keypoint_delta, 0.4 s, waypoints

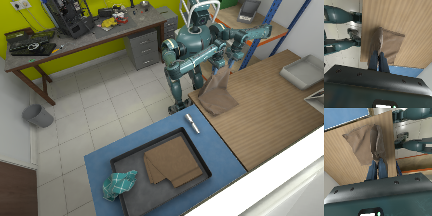R 332 767 784, 9 99 -4, -44 8 89, 7. L 451 766 843, -3 99 -11, 44 -9 -90, 6. Base. Camera 1021, -4 84 54, 100 4 0

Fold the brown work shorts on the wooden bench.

R521522459496501507500500499 L522521460496500505500499497 B500500500
